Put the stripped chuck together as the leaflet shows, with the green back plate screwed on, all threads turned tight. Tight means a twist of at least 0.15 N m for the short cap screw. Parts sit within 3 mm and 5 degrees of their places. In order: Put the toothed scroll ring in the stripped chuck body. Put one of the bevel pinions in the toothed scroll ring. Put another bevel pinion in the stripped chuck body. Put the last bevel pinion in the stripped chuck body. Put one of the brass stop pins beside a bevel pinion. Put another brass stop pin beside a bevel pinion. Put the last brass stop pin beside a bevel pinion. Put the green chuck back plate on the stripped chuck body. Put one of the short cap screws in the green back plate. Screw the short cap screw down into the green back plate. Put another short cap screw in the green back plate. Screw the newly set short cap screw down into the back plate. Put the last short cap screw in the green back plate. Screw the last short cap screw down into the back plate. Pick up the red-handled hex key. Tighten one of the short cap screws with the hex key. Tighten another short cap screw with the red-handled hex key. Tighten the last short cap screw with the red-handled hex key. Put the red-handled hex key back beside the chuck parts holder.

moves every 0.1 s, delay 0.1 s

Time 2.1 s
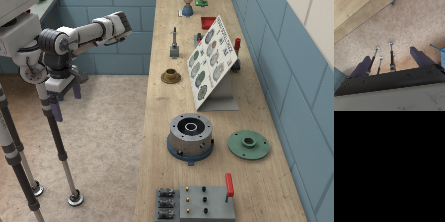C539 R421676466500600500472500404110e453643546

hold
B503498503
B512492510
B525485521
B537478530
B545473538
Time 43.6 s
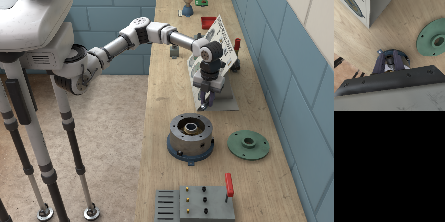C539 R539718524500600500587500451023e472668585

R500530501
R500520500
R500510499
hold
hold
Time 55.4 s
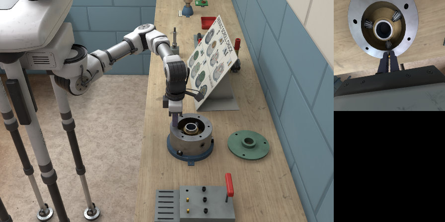C539 R506718495500600500498500400006e478670580

R500505500500500500514
hold
R500501500
hold
hold
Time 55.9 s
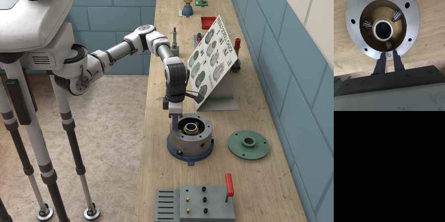C539 R506719495500600500498500400020e478671580

hold
R500494500
R500489498
R502489488
R503493476
R506499459
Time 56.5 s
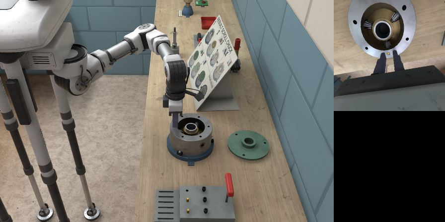C539 R506716493500600500498500400020e479669578

R508504447
R508507439
R508509436e530503444
R509511436e526505441
R509513436e521505440
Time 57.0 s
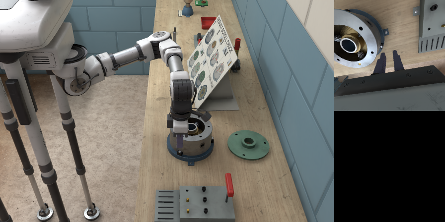C539 R510718462499600500498500400020e498668547

R509513436499500499500e516505439
R509514437e511507441
R508515443
R507514452
R505512467
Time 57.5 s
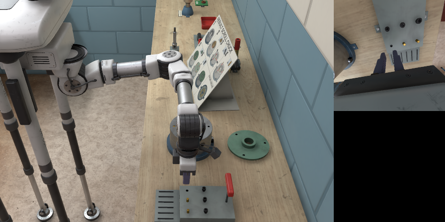C539 R514725432499600500498500400020e503670521

R504509481
R502506493
R501502499
R500500500
hold
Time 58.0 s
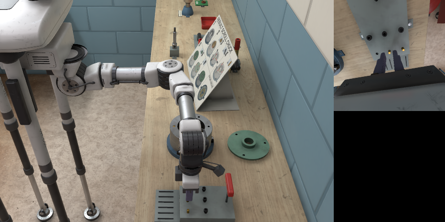C539 R516729422500600500498500400020e503672512

R500501500
R500505501
R500509501
R500511500
R500511500
R500507500
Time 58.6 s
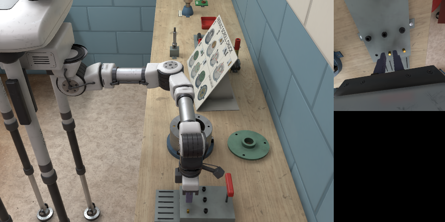C539 R516733423500600500498500400020e503674512

hold
hold
R500500500500500500480
hold
hold
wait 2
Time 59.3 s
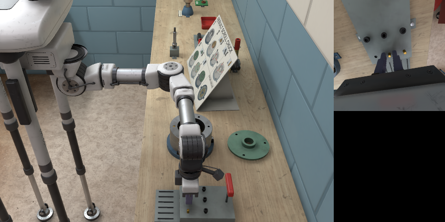C539 R516734422500600500498500400011e503675512

hold
hold
hold
R500493500
R501485502
R503476510
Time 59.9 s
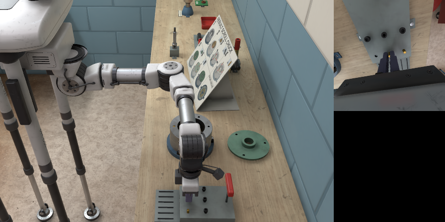C539 R516731423500600500498500400006e503673512

R505470520
R508471537
R511475552
R514481561
R515484562
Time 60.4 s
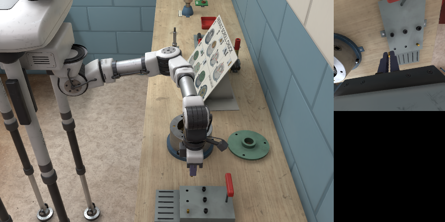C539 R521718444500600499498499400006e501666532

R515488563
R514491563
R513494558e484502543
R511497549e485506536
R508502534e489505524
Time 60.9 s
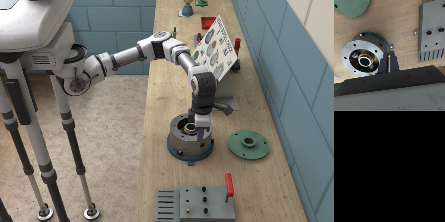C539 R528713475500600499498499400006e493667558

R505504520
R502503508
R501501502
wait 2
R500500500
R500502501
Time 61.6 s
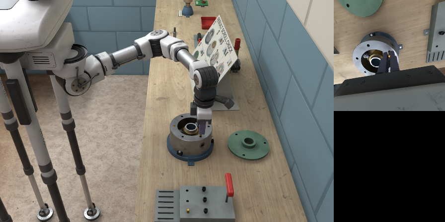C539 R530714481500600500498500400006e491667561

R501504501
R501505500
R500505500
R500505500
R500505500
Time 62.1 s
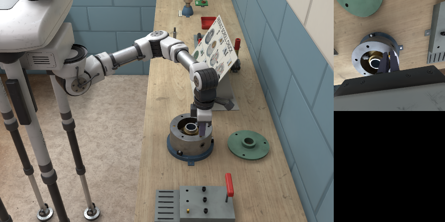C539 R530717481500600500498500400006e491669562

R500505500
R500505500
R500505500
R500505500500500500514
hold
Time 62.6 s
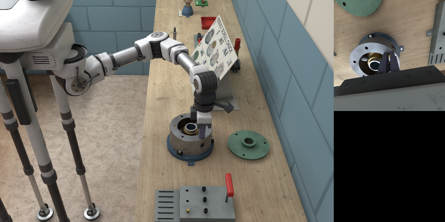C539 R530719481500600500498500400006e491670562

hold
hold
hold
hold
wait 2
R500495500
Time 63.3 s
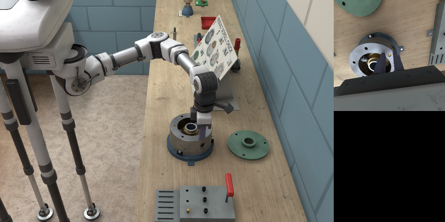C539 R530719481500600500498500400020e491670562

R500490498
R498489489
R495492477
R492498462
R490503450
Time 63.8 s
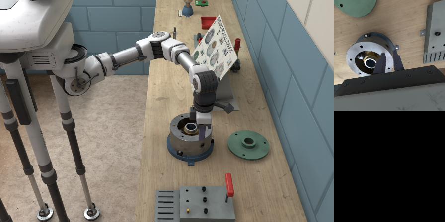C539 R528715474500600500498500400020e493668558

R489507442
R488509439
R487511438
R487512439
R488513439
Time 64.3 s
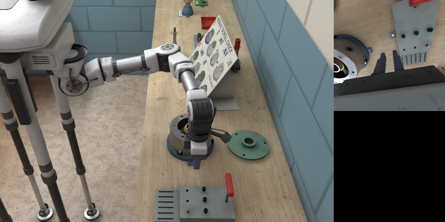C539 R522720443500600500498500400020e501668533

R488514440
R489514446
R491514455
R494511470
R497509483
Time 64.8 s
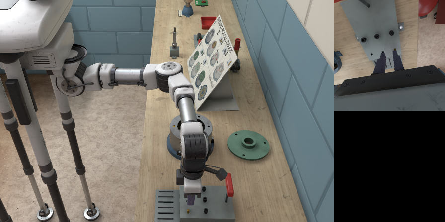C539 R516728414499600501498501400020e502671502

R499505493
hold
hold
R501505501
R501510501
R500513501
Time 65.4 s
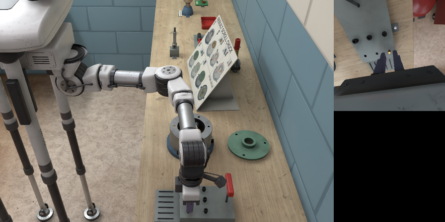C539 R516730412500600500498500400020e502672501

R500512500
R500507500
hold
hold
R500500500500500499480
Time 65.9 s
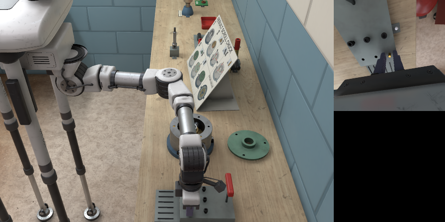C539 R516735412500600500498500400020e502675501

hold
R500500500500500500500
hold
hold
hold
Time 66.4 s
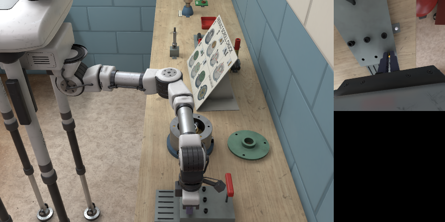C539 R516735412500600500498500400006e502675501

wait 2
R500494500
R500485501
R501474507
R502466517
R505466533
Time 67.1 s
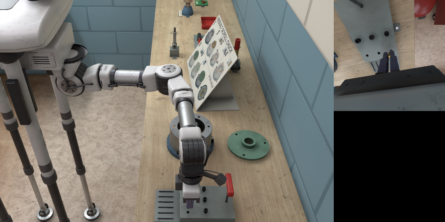C539 R516725415500600500498500400006e502669505

R507471548e502488546
R508479558e501495553
R509485561e497496556
R509490563
R509493564501500501500
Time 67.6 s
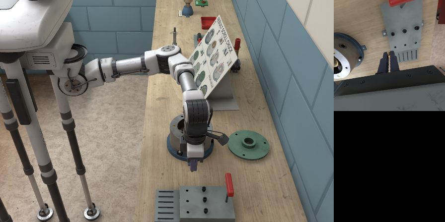C539 R521714445501600499498499400006e501665533

R510495564
R510497563
R509498563
R509499564
R509500564
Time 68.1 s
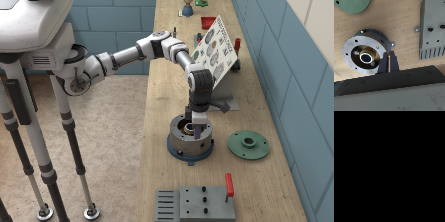C539 R525712476500600500498500400006e493666556

R509501562
R509502556e473498536
R507504548e475491528
R505505534e482494519
R503505520e490498510
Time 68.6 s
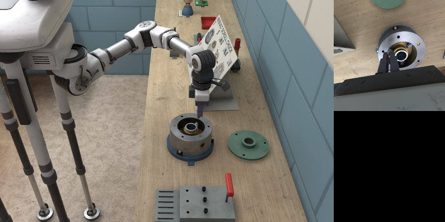C539 R529713505500600500498500400006e479666577

R502504508e496500504
Re499500501
R500500500
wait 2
R500502500
R500504499
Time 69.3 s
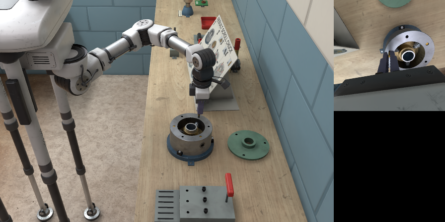C539 R530714508500600500498500400006e476665580

R500505499
R500505500
R500505500
R500505500
R500505500
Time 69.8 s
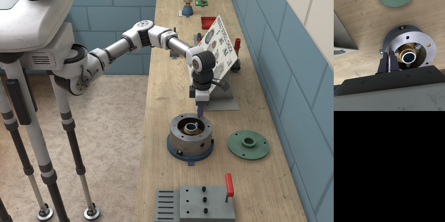C539 R530717508500600500498500400006e477667580

R500505500
R500505500
R500504500500500500514
R500503500
hold
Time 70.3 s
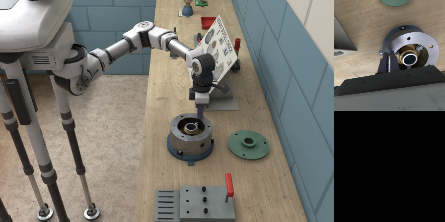C539 R530719508500600500498500400006e477668580

hold
hold
hold
hold
hold
R500494500
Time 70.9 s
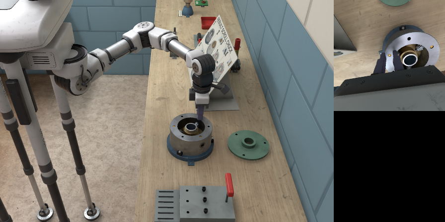C539 R530719508500600500498500400020e477668580

R502489500500500500540
R509489497500500500540
R519492493500500500540
R534499488500500500540
R545505485500500500540
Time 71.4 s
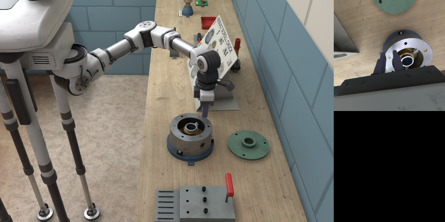C539 R536715506500600500498500400026e479666578

R552511482500500500540
R556515481500500499531
R556518481
R554521482
R546524485
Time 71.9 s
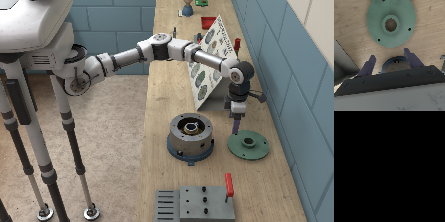C539 R567724496499600500498500400078e496671551

R536524488
R522521493
R511515497
R504509500
hold
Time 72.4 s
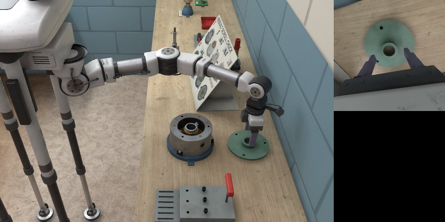C539 R577733492500600500498500400078e501675539

hold
hold
R500506500
R500513500
R500517500
R500516500
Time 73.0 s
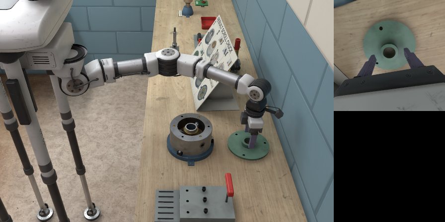C539 R577736492500600500498500400078e501677540

R500510500
hold
hold
R500500500500500500462
hold
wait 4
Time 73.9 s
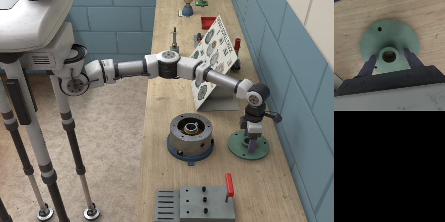C539 R577741492500600500498500400076e501679540

hold
hold
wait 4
R500494500
R500485500
R498470500
